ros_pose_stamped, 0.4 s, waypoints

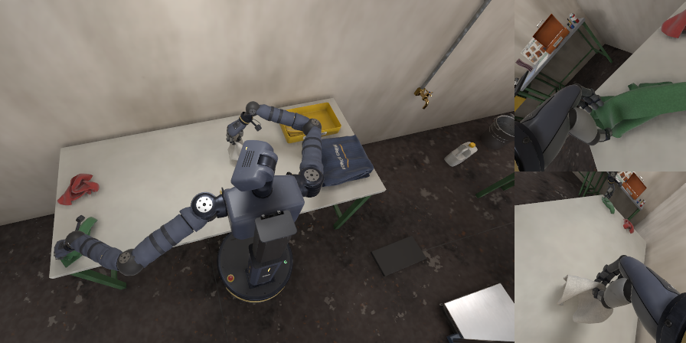R 484 4 984, -1 0 -100, -18 98 0, 5, tips 17 39 123, 21 58 125, 5 59 125, -13 54 121, -28 56 109. L 156 876 852, 1 5 -100, -20 -98 -5, 48, tips 15 -15 124, 21 -78 125, 4 -78 125, -13 -79 122, -28 -81 109. Base. Camera -368 184 2170, 47 -18 -87, -28 -96 5
right_pose: {position: {x: 0.4845, y: 0.0037, z: 0.9838}, orientation: {x: 0.090, y: -0.996, z: 0.000, w: 0.003}}
right_gripper: {position: 0.0047}
right_thumb: {thumb_x: 0.0166, thumb_y: 0.0388, thumb_z: 0.1230}
right_index: {index_x: 0.0214, index_y: 0.0585, index_z: 0.1251}
right_middle: {middle_x: 0.0045, middle_y: 0.0586, middle_z: 0.1248}
right_ring: {ring_x: -0.0126, ring_y: 0.0540, ring_z: 0.1213}
right_little: {little_x: -0.0281, little_y: 0.0557, little_z: 0.1094}
left_pose: {position: {x: 0.1564, y: 0.8764, z: 0.8522}, orientation: {x: -0.994, y: 0.103, z: -0.002, w: 0.025}}
left_gripper: {position: 0.0478}
left_thumb: {thumb_x: 0.0150, thumb_y: -0.0155, thumb_z: 0.1244}
left_index: {index_x: 0.0211, index_y: -0.0781, index_z: 0.1253}
left_middle: {middle_x: 0.0038, middle_y: -0.0784, middle_z: 0.1253}
left_ring: {ring_x: -0.0127, ring_y: -0.0788, ring_z: 0.1216}
left_little: {little_x: -0.0277, little_y: -0.0806, little_z: 0.1093}
base: {forward: 0.0000, left: 0.0000, turn_left: 0.000}

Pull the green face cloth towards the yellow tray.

right_pose: {position: {x: 0.4845, y: 0.0036, z: 0.9839}, orientation: {x: 0.090, y: -0.996, z: 0.000, w: 0.003}}
right_gripper: {position: 0.0002}
right_thumb: {thumb_x: 0.0165, thumb_y: 0.0517, thumb_z: 0.1180}
right_index: {index_x: 0.0208, index_y: 0.0497, index_z: 0.1221}
right_middle: {middle_x: 0.0042, middle_y: 0.0548, middle_z: 0.1230}
right_ring: {ring_x: -0.0126, ring_y: 0.0542, ring_z: 0.1212}
right_little: {little_x: -0.0280, little_y: 0.0556, little_z: 0.1094}
left_pose: {position: {x: 0.1563, y: 0.8759, z: 0.8323}, orientation: {x: -0.994, y: 0.102, z: -0.001, w: 0.029}}
left_gripper: {position: 0.0475}
left_thumb: {thumb_x: 0.0149, thumb_y: -0.0154, thumb_z: 0.1244}
left_index: {index_x: 0.0211, index_y: -0.0780, index_z: 0.1252}
left_middle: {middle_x: 0.0039, middle_y: -0.0787, middle_z: 0.1252}
left_ring: {ring_x: -0.0127, ring_y: -0.0786, ring_z: 0.1216}
left_little: {little_x: -0.0276, little_y: -0.0805, little_z: 0.1094}
base: {forward: 0.0001, left: 0.0000, turn_left: 0.000}
